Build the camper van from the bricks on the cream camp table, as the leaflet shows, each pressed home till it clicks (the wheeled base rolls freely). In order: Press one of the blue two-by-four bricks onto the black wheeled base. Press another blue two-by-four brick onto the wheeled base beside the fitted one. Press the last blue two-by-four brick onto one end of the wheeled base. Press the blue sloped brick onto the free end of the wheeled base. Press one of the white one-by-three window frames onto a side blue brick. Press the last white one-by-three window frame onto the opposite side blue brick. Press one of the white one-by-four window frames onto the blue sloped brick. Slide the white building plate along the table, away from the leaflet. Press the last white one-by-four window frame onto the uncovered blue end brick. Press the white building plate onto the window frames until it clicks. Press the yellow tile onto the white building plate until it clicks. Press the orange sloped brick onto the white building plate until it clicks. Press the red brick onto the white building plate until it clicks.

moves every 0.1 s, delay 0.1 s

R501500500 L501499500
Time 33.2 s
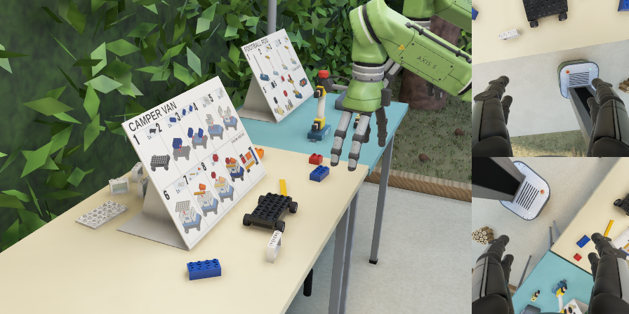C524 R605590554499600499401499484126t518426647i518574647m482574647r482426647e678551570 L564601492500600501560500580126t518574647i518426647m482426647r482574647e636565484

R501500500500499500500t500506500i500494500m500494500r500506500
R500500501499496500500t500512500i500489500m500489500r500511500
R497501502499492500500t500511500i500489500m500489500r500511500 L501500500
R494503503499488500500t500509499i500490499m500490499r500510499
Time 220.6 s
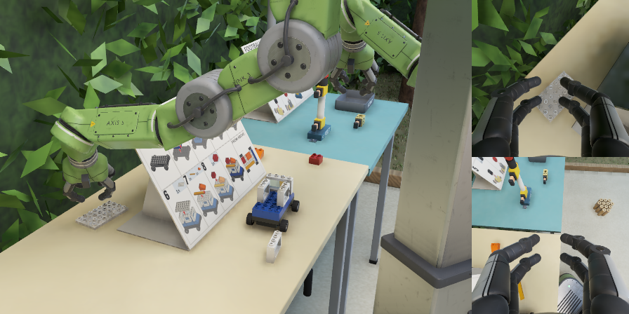C524 R578591576520582554594500466032t518476647i518524647m482524647r482476646e610563483 L418637517488581558598499521029t518522647i518477647m482478647r482523647e493563450

L502498500
hold
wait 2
L502504498
L503509497
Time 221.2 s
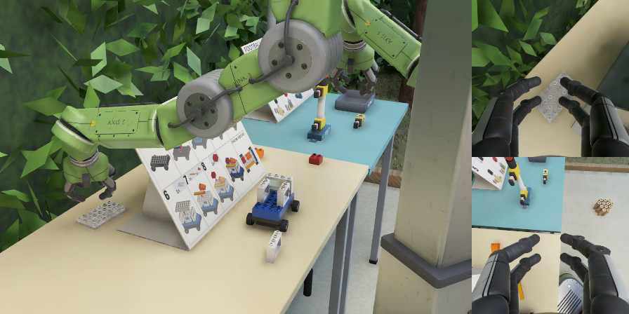C524 R578591576520582554594500466032t518476647i518524647m482524647r482476646e610563483 L419637518488581558598499521029t518522647i518477647m482478647r482523647e493563450

L503516497
L501519499
L500516500
L501512499499499501500
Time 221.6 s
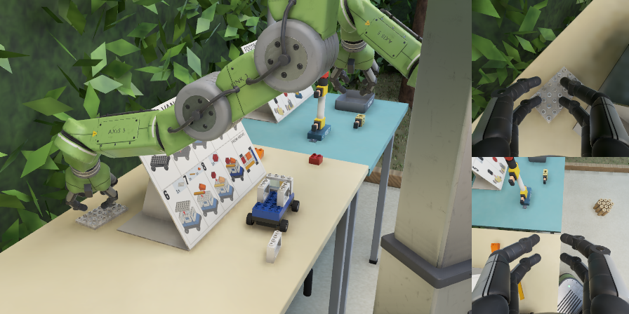C524 R578591576520582554594500466032t518476647i518524647m482524647r482476646e610563483 L419643517488581558598499521029t518522647i518477647m482478647r482523647e492564451

L502508499
L502504499500500500500
L501501499
hold
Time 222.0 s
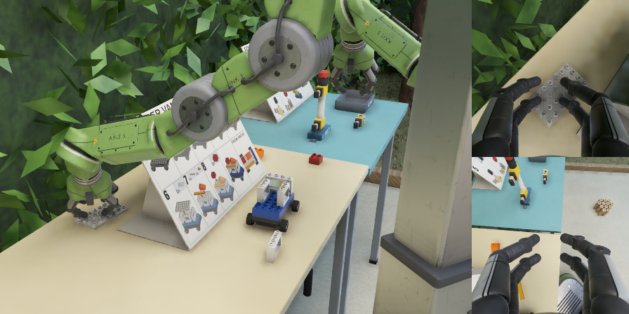C524 R578591576520582554594500466032t518476647i518524647m482524647r482476646e610563483 L419647517487581557598500522029t518522647i518477647m482478647r482522647e491564451

hold
L499501494
L496501488m500499500
L493501481
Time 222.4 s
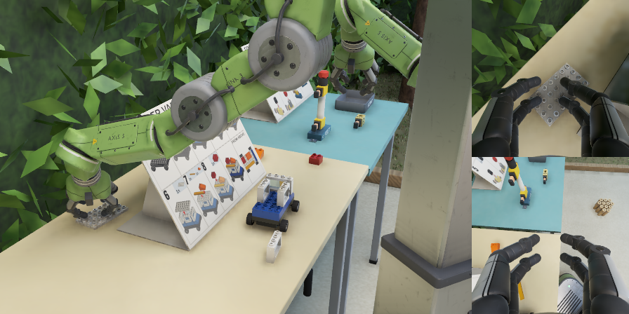C524 R578591576520582554594500466032t518476647i518524647m482524647r482476646e610563483 L419647516487581557598500522029t518522647i518477647m482478647r482523647e490564451

L490501476
L489501474
L489501473
L490501473m500498500
